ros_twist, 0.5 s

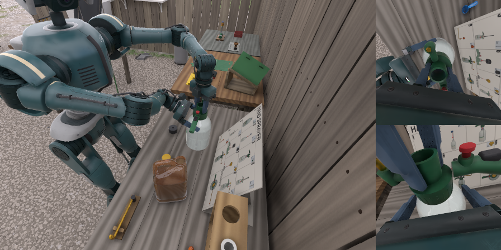R 498 116 158, 89 0 -45, -1 -100 0, 110. L 497 117 233, -1 -1 -100, 83 -55 0, 37. Base. Camera 594 -553 746, -16 72 -68, 97 25 3

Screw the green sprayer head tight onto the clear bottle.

right_twist: {linear: {x: 0.000, y: -0.001, z: -0.011}, angular: {x: -0.01, y: 0.01, z: 0.00}}
right_gripper: {position: 0.109}
left_twist: {linear: {x: 0.000, y: 0.000, z: 0.000}, angular: {x: 0.00, y: 0.00, z: -0.11}}
left_gripper: {position: 0.028}
cmd_vel: {linear: {x: 0.000, y: 0.000}, angular: {z: 0.000}}
